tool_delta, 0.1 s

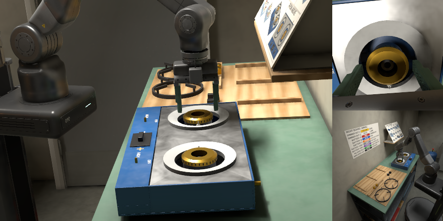R 42 487 1360, -1 100 -1, 100 1 -4, 83. Base. Camera 1416, -3 34 94, 100 8 0

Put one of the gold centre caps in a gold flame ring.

R533505490500500493460 B500500500
